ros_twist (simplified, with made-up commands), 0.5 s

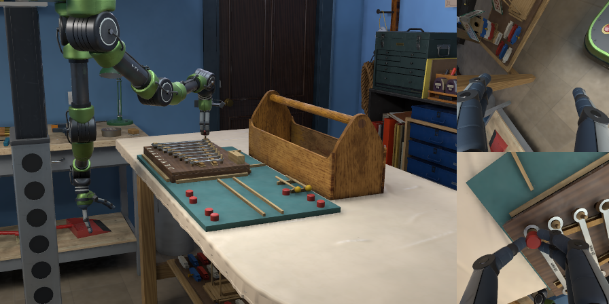R 598 266 1066, -2 -5 -100, -41 -91 5, 15, tips 0 -18 145, 12 15 146, -12 14 146. L 161 452 664, 54 2 -84, -74 -47 -49, 126, tips 0 75 145, 12 -74 147, -12 -74 147. Base. Camera -150 -1919 1528, 35 91 -23, 93 -36 0

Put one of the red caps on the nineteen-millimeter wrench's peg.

right_twist: {linear: {x: 0.001, y: 0.001, z: -0.017}, angular: {x: 0.00, y: 0.00, z: 0.00}}
right_gripper: {position: 0.015}
right_thumb: {thumb_x: 0.000, thumb_y: -0.025, thumb_z: 0.008}
right_index: {index_x: 0.000, index_y: 0.018, index_z: 0.006}
right_middle: {middle_x: 0.000, middle_y: 0.019, middle_z: 0.007}
left_twist: {linear: {x: 0.000, y: 0.000, z: 0.000}, angular: {x: 0.00, y: 0.00, z: 0.00}}
left_gripper: {position: 0.126}
left_thumb: {thumb_x: 0.000, thumb_y: 0.000, thumb_z: 0.000}
left_index: {index_x: 0.000, index_y: 0.000, index_z: 0.000}
left_middle: {middle_x: 0.000, middle_y: 0.000, middle_z: 0.000}
cmd_vel: {linear: {x: 0.000, y: 0.000}, angular: {z: 0.000}}
